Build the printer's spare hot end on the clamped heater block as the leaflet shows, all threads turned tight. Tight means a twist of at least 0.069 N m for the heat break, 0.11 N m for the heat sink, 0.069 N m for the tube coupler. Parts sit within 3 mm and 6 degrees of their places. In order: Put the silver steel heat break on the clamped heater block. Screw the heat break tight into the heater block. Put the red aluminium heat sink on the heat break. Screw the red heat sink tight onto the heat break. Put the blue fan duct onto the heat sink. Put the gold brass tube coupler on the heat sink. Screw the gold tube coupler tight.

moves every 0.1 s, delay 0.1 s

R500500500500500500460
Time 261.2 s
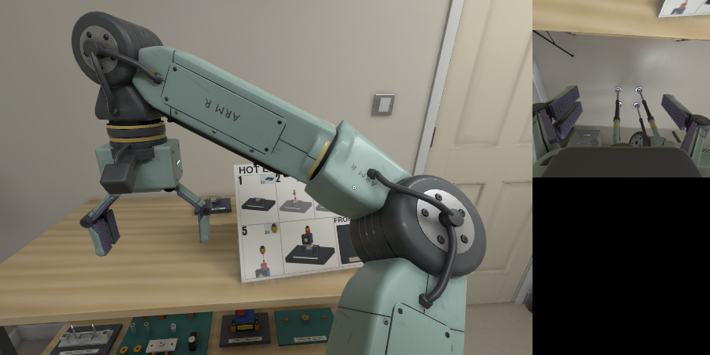C520 R462551324500600500599500513120e539534305

R499499500499499502460
R496498500497498505460
R493497500494497509460
R491495499492496513460
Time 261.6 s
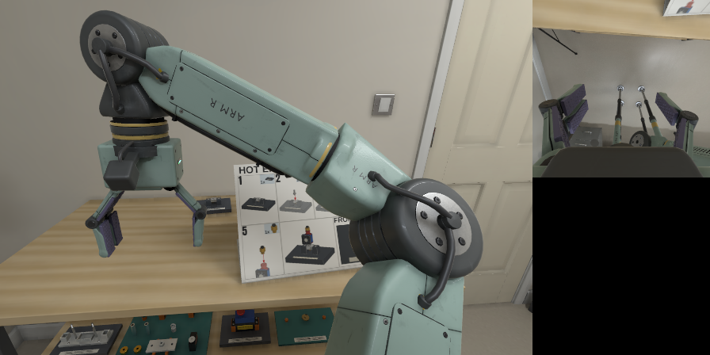C520 R461551324495600497599505515102e539535306

R490492499491496516460
R491490499490496516460
R492489498490495516460
R494488498490495515460
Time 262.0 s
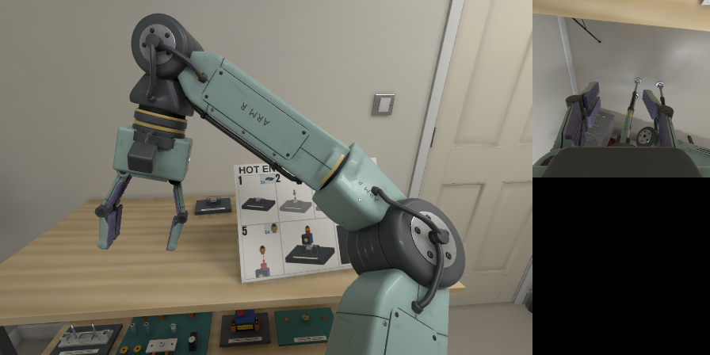C520 R457547324473595482594530518065e541543311

R495487499490495516467
R496486499490495516500e504519508
R498485499490495515500
R500483499490495515500
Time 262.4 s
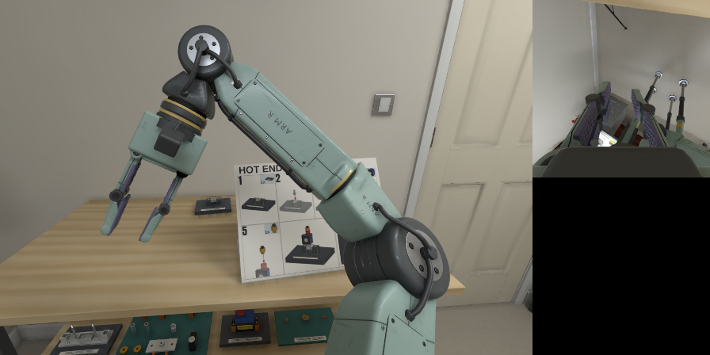C520 R455541323455583467583553519029e542551315

R501483499490495516500
R503482499490495516500
R506481500490494515500
R507480501490494515500
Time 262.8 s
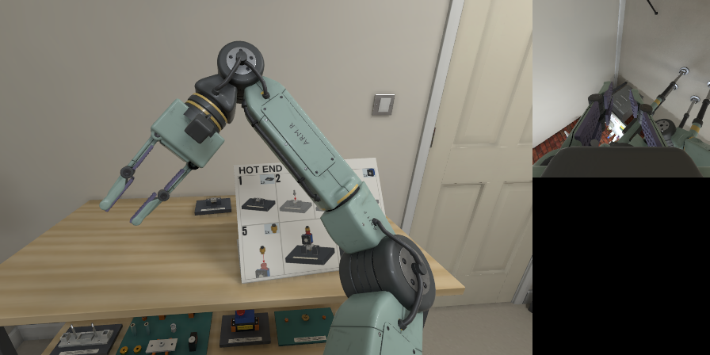C520 R456533323440564452566573515028e543560318

R509480501490494515500
R512479501490494516500e500519505
R515479501491494516500
R517479501491493516500
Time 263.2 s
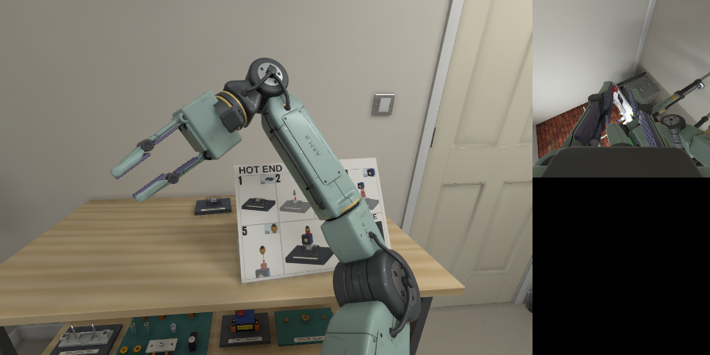C520 R460525323433542439547588509028e542568321

R519479502491493515500
R520480503491493515500
R524480502492493516500
R526480502492492516500
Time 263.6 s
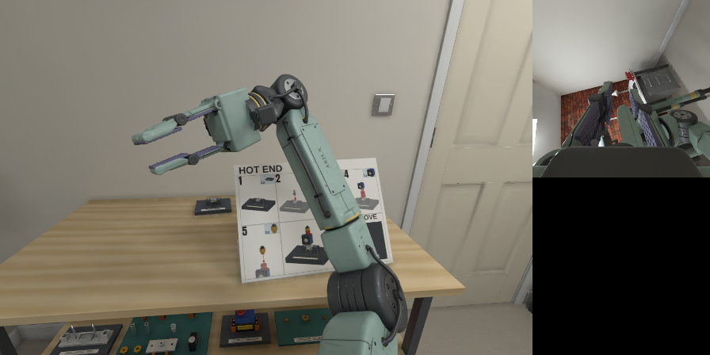C520 R469516324433518428525597501028e540576323

R528481502493492515500e496514503
R531482503493491516500e496513503
R535483503493491516500e497514502
R536485503494491516500
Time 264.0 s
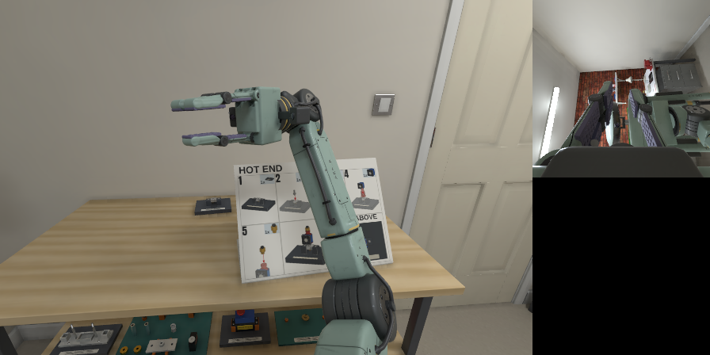C520 R482507325441495420502600492028e539583325

R538486502495491516500
R540487502496490516500
R542489502497490517500
R543492501497490517500e496509502
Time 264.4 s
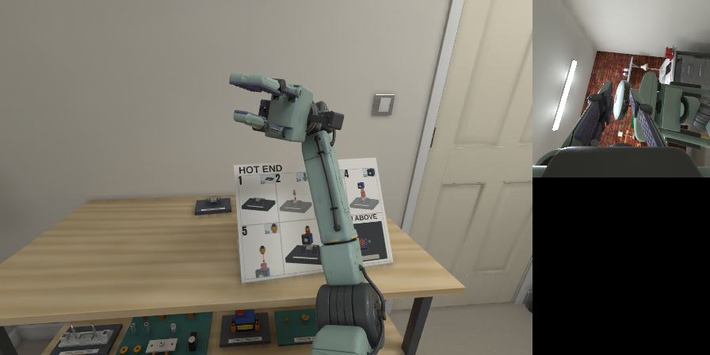C520 R499502326455477414480597484028e536588326

R544494500498489516500
R545496500499489516500
R545498500500489516500
R546500499501490516500
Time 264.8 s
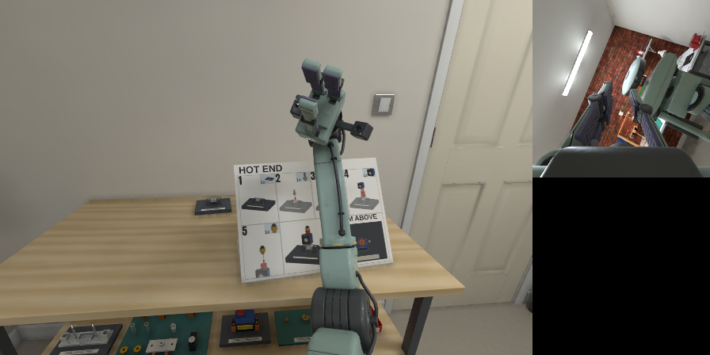C520 R518499327476466409460589478028e534591327

R546503499502490516500e495502502
R545506499502489516500e496502502
R534505499502491512500
R514502499
